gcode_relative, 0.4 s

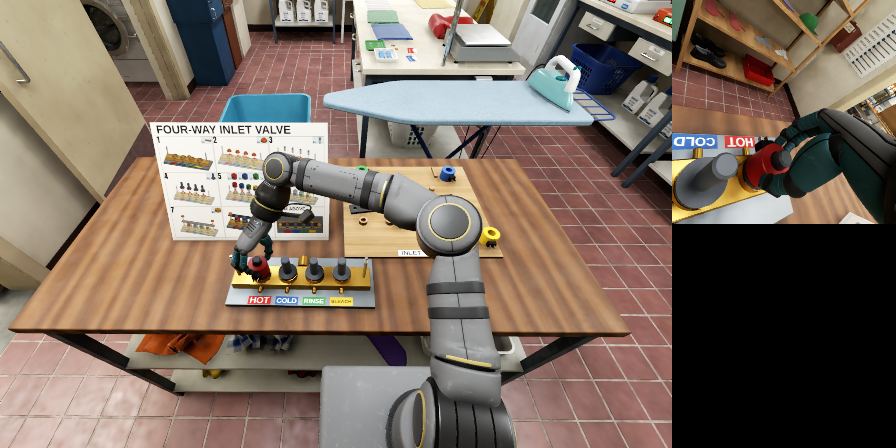R 361 335 950, -6 3 -100, -70 71 6, 35, tips 13 14 104, 20 62 105, 6 63 105. Base. Camera 18 160 1481, 65 0 -76, 1 -100 0

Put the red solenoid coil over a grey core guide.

G91 G1 X-0.1 Y-0.3 Z2.0 A0.0 B0.0 C0.0 S45.0
M100 (thumb) -0.2 -15.6 1.5
M100 (index) 0.1 10.3 0.0
M100 (middle) 0.1 11.5 1.7
